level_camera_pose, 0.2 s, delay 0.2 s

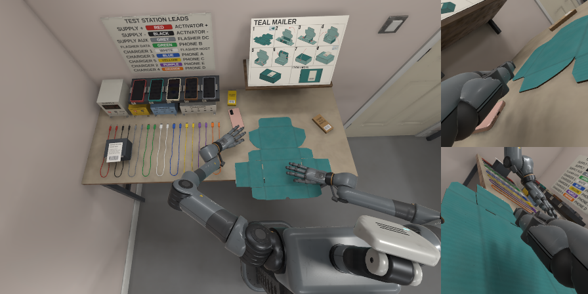R 392 1102 297, -31 94 14, -85 -35 39, 28, tips 58 103 74, 33 143 96, 6 153 101, -22 144 97. L 35 1108 514, 28 91 29, -65 41 -64, 27, tips 58 -103 74, 33 -139 101, 6 -153 102, -22 -144 97. Base. Camera 1940, -3 91 41, 100 3 0
R598776324469594514415465539028t500500500i500500500m500500500r500500500 L509777378528591529435541436027t500500500i500500500m500500500r500500500 B500500500

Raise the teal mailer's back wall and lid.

R596780320462592511411461525028t501500500 L507778380530591528432541439027i500497496
